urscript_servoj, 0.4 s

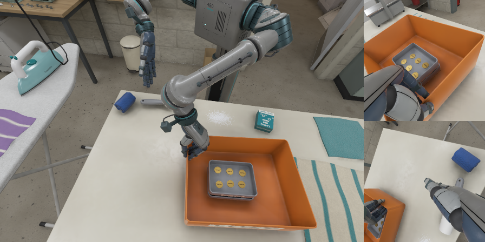R joints 120 35 68 99 -42 -48 131, 546 83 235, -9 95 -30, 52 -21 -83, 27, tips 55 104 74, 26 141 92, 4 150 97, -18 142 92, -40 120 81. L joints 113 29 46 58 68 100 -70, 680 335 102, 32 -11 -94, 38 -89 23, 0, tips 17 -42 121, 22 -56 121, 2 -51 123, -12 -48 118, -28 -53 107. Torso joints 791. Camera 876 474 629, -43 -38 -82, -69 73 2
servoj([2.0974, 0.6097, 1.1857, 1.7303, -0.7411, -0.8399, 2.2934]) # right
rq_move(182) # right
set_thumb([0.055, 0.104, 0.074]) # right
set_index([0.026, 0.141, 0.092]) # right
set_middle([0.004, 0.150, 0.097]) # right
set_ring([-0.018, 0.142, 0.092]) # right
set_little([-0.040, 0.120, 0.081]) # right
servoj([1.9711, 0.4979, 0.8082, 1.0054, 1.1806, 1.7532, -1.2197]) # left
rq_move(255) # left
set_thumb([0.017, -0.042, 0.121]) # left
set_index([0.022, -0.056, 0.121]) # left
set_middle([0.002, -0.051, 0.123]) # left
set_ring([-0.012, -0.048, 0.118]) # left
set_little([-0.028, -0.053, 0.107]) # left
set_torso([0.791])

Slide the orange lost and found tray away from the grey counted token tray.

servoj([2.0973, 0.6109, 1.1860, 1.7317, -0.7411, -0.8398, 2.2930]) # right
rq_move(183) # right
set_ring([-0.018, 0.142, 0.091]) # right
set_little([-0.040, 0.120, 0.082]) # right
servoj([1.9681, 0.4996, 0.8122, 0.9949, 1.1830, 1.7487, -1.2203]) # left
rq_move(253) # left
set_thumb([0.018, -0.072, 0.103]) # left
set_index([0.020, -0.041, 0.116]) # left
set_middle([0.005, -0.042, 0.117]) # left
set_ring([-0.012, -0.046, 0.118]) # left
